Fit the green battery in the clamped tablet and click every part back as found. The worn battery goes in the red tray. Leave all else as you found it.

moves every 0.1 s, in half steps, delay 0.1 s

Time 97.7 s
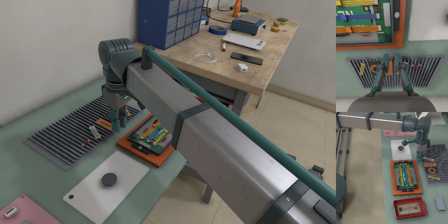C536 R470612384500600500449500414016e483557363

R393508453
R428518467
R461526483
R487524495
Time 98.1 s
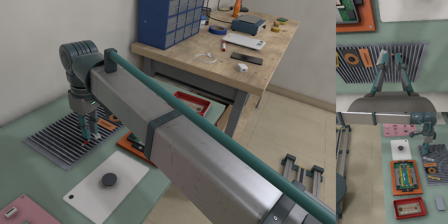C536 R453614376500600500449500414016e470559358

R496514498
hold
hold
hold
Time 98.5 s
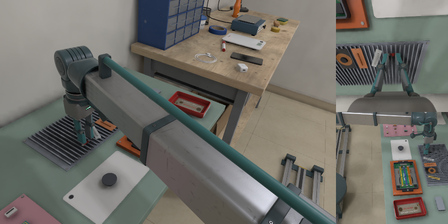C536 R453616376500600500449500414016e470561358

R500508500
R500514500
R500520500
R500520500
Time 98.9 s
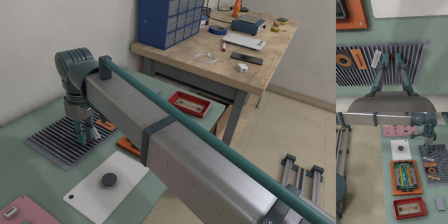C536 R453618376500600500449500414016e470563358

R500514500
R500508500
R500506500500500500492
R500506500500500500492
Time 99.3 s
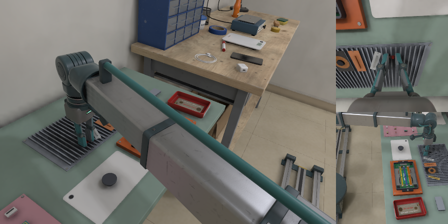C536 R453619376500600500449500414016e470564358

R500504500500500500492
R500506500500500500493
R500504500500500500497
hold
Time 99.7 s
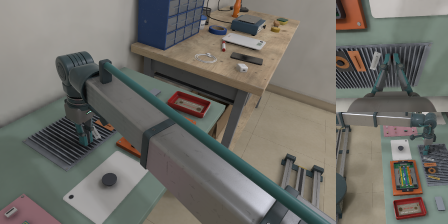C536 R453620376500600500449500414005e470564358

hold
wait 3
R500502500
R500492500
R504478502
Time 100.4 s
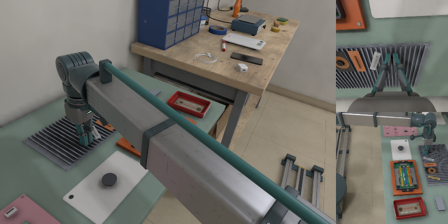C536 R453620376500600500449500414005e470564358

R522460504
R548454505
R583466507
R610482511
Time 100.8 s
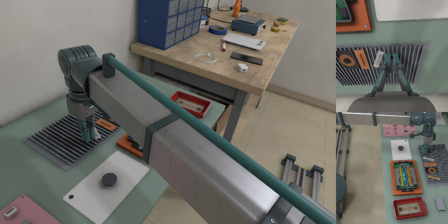C536 R457614376500600500449500414005e476558358

R628494512
R634498513
R637500514
R634500513
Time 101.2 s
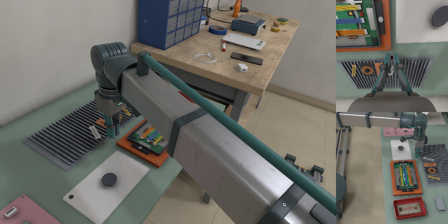C536 R478612379499600500449500414005e496558359

R626502512
R610504511
R576512508
R544520503
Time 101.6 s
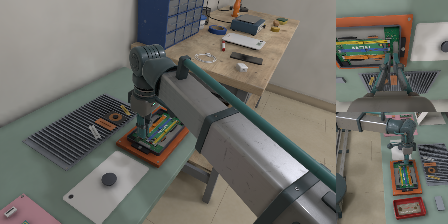C536 R498613381499600500449500414005e514558360

R517520503
R506512501
hold
hold
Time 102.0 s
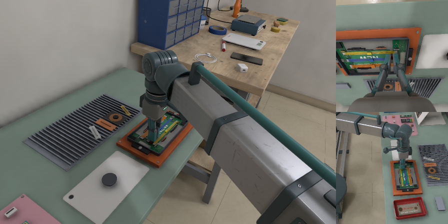C536 R502615381500600500449500414005e515560360

R500504500
R499510498
R499514498
R498516501
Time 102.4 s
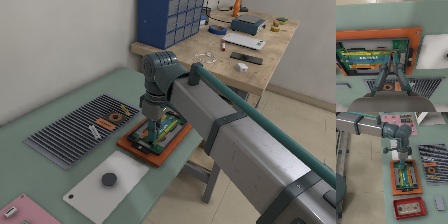C536 R502617381500600500449500414005e515561360

R500518500
R500520500
hold
hold
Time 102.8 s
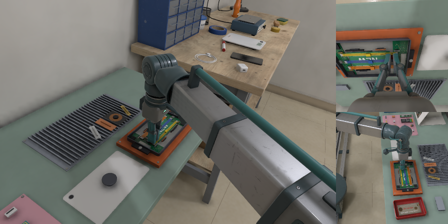C536 R502617381499600501449500414005e515562360

hold
R500510500
R500502500499500498510
hold
hold
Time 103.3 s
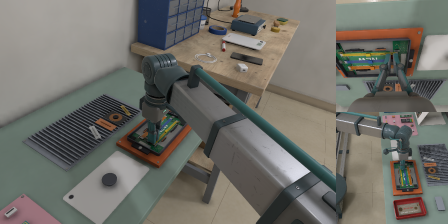C536 R502617381500600500449500414005e515562360

hold
R500502500
hold
R500500500
R500490500
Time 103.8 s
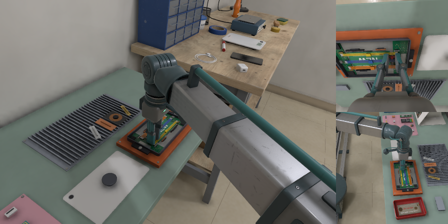C536 R502617381500600500449500414016e515562360

R498478501500498500500
R491472511500490500500
R481474525500478500500
R473482541500468500500
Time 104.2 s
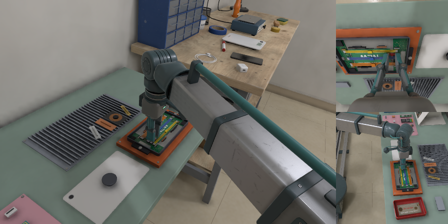C536 R501613383500600500453500412016e514559361

R467492550500460500536
R464498553500456500500
R460500555500454500500
R460500555500454500500
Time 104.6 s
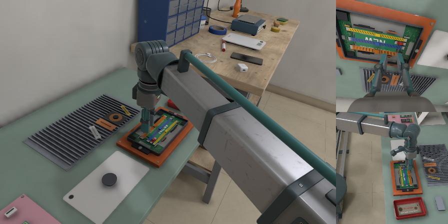C536 R495612391500600500476500403036e508558370

R461500556500454500500
R463500555500454500500
R463500555500454500500
R462500554500456500500
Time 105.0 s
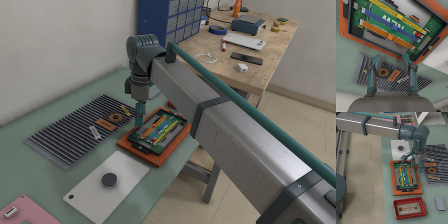C536 R489612400500600500503500400052e502557379

R460500555501456502500
R460500555501456502500
R461500556500454500500
R463500555500454500500
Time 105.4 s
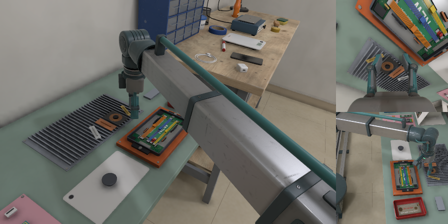C536 R482612410500600500529500404052e495557389

R463500555500454500500
R467504550500458500500
R469510543500464500500
R479520529500476500500
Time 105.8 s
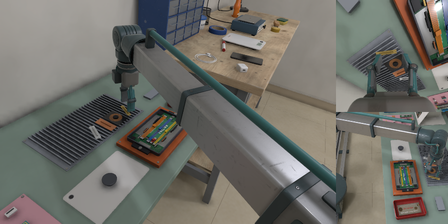C536 R476613418500600500552500414052e489558397

R489526515
R496522505
R500514500
hold
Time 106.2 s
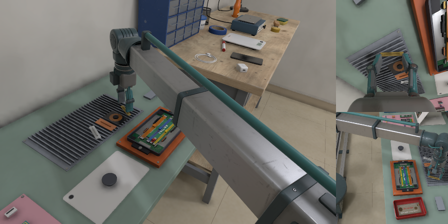C536 R475616420500600500556500417052e488561399

hold
hold
R500506500
R500514500
R500520500
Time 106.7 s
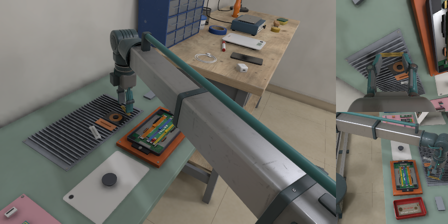C536 R475617420500600500556500417052e488562399

R500520500
R500514500
hold
hold
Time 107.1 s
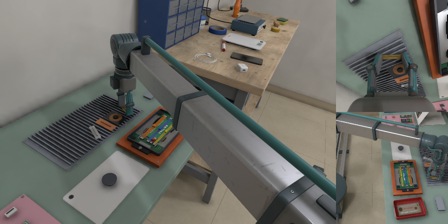C536 R475620420500600500556500417052e488564399

R500502500500500500481
hold
hold
hold
R500504500500500500500
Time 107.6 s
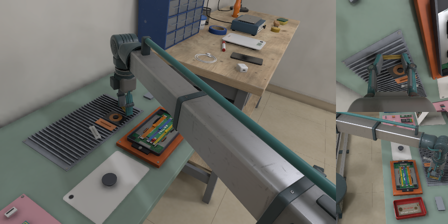C536 R475620420500600500556500417043e488564399

hold
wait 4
R501502502
R501490502
R504476499
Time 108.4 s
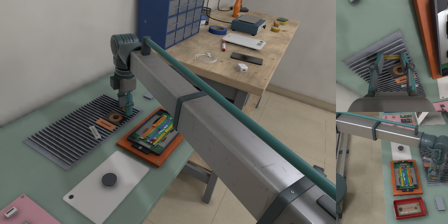C536 R475620420500600500556500417043e488564399

R525460494500492500500
R554452486500484500500
R592464477500472500500
R617482472500464500500
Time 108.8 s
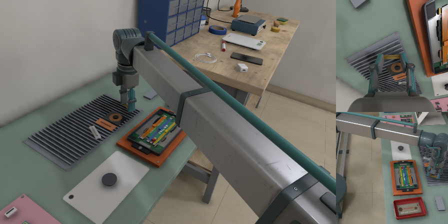C536 R480613419500600500560500420043e495558397

R633496467500458500500
R638500467500458500500
R632500468500460500500
R617502472499464498500
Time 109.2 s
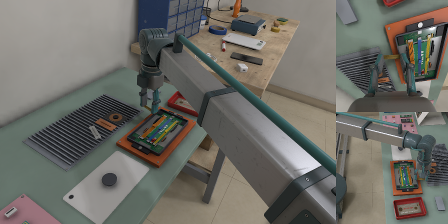C536 R502612414499600500577501437043e516557391

R581510480499474498500
R548520488
R519520496500494500500
R507512500
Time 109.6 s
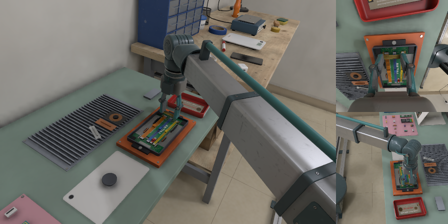C536 R515614411500600500585500448043e526560388

hold
hold
R500506500
R499510498
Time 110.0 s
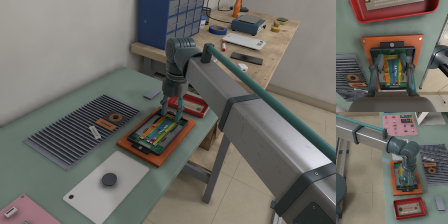C536 R516615411500600500586500449043e526560388

R499516498
R500516500
R500518500
R500520500
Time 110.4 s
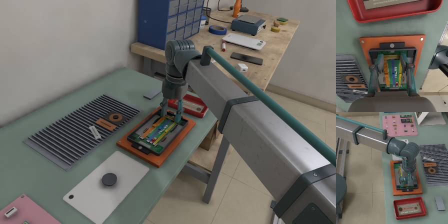C536 R516617410499600500586501449043e526562388

R500522500
R500520500
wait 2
R500510500
R500502500499500498510
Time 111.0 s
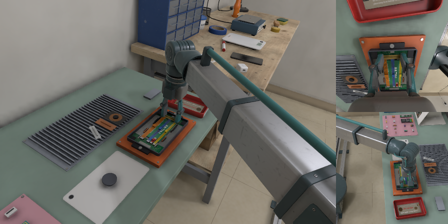C536 R516617410500600500586501449043e526562388

R500502500499500498509
hold
hold
hold
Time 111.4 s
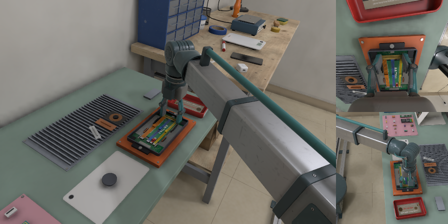C536 R516617410500600500586500449052e526562388

hold
R500498500
R500488500
R494476499
R473472500
R444474498
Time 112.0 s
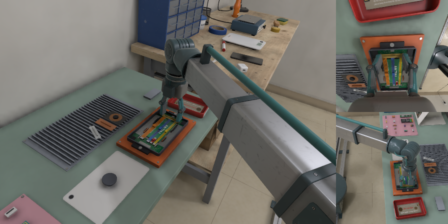C536 R515614410500600500586500449052e525559388

R410484497
R387490496500500500476
R374496495
R370500496
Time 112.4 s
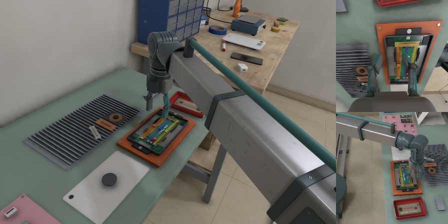C536 R498612410500600500586500449044e509557388

R368500497
R370502496
R382504495
R399510495
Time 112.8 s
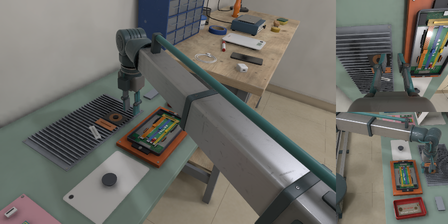C536 R476612409501600500586499449028e490557388

R434518497
R466524500
R490520500
R497512500
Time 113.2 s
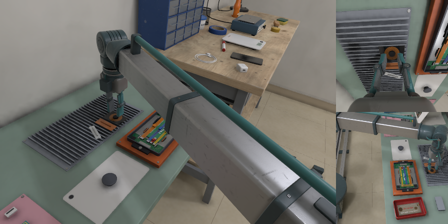C536 R468616409500600500586500449028e482560388

hold
R500502500
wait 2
R500508500
R500514500
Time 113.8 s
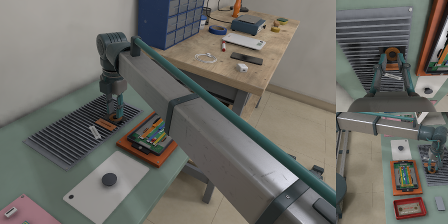C536 R468616409500600500586500449028e482561388

R500520500
R500520500
R500514500
R500508500
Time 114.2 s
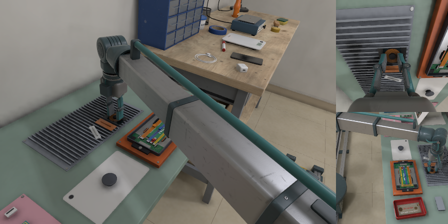C536 R468619409500600500586500449028e482564388

hold
R500504500500500500490
R500504500500500500490
R500504500500500500490
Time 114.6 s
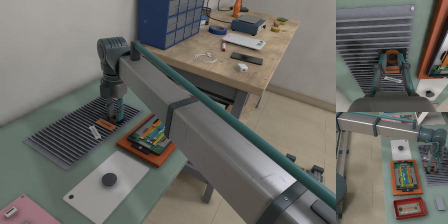C536 R468619409500600500586500449025e482564388

R500504500500500500483
hold
hold
hold
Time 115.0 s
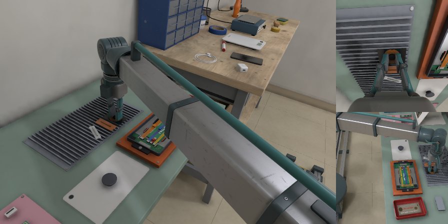C536 R468619409500600500586500449017e482564388

hold
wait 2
R498498501
R498488501
R507472500
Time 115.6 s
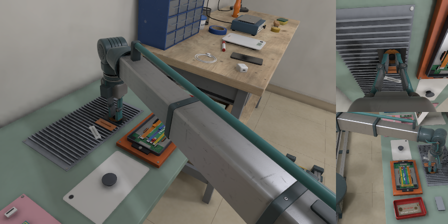C536 R468619409500600500586500449016e482563388

R525456497
R553456492
R584472487
R608488483
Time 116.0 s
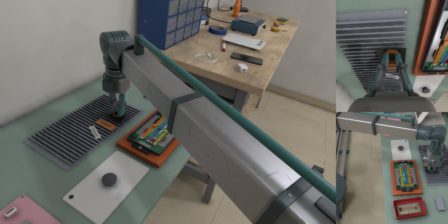C536 R473613408500600500586500449016e489558387

R621496481
R623500480
R624500481
R617500482
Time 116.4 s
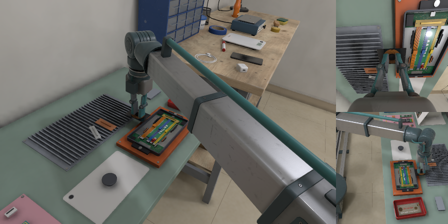C536 R493612405500600500586500449016e508558383

R606502484
R581506487
R550516492
R522518497
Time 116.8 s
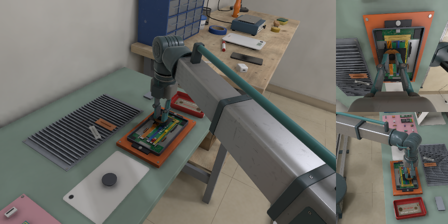C536 R510613402500600500586500449016e521558380

R507514500
hold
hold
hold
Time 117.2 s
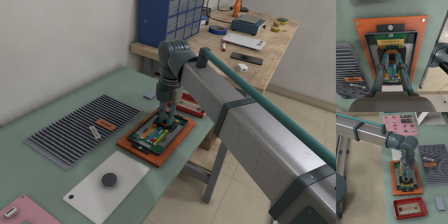C536 R511615402500600500586500449016e522560380

R500506500
R500510500
R500514500
R500516500
R500518500
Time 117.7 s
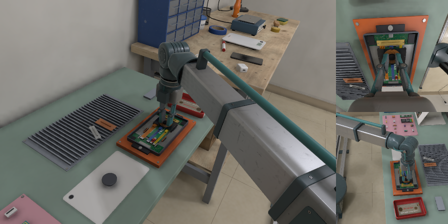C536 R511616402500600500586500449016e522561380

R500520500
R500522500
hold
hold
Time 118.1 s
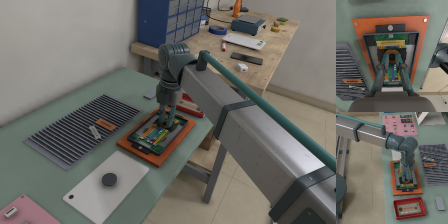C536 R511617402500600501586500449016e522562380

R500510500
R500504500500500500512
R500502500
hold
hold
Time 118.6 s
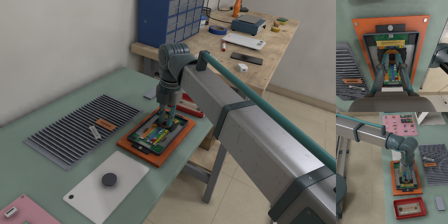C536 R511617402500600501586501449020e522562380

hold
hold
R502500499
R502488499
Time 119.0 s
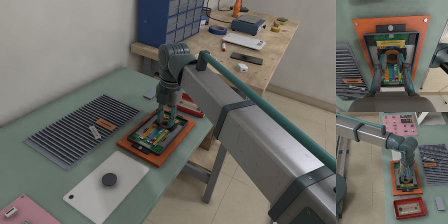C536 R511617402500600501586501449028e522562380

R494478499
R470472499
R439476497
R405486493
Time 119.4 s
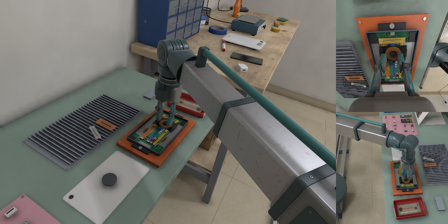C536 R507613402500600501586500449028e519558379

R384494491499500498524
R371498490
R367500491
R365500489
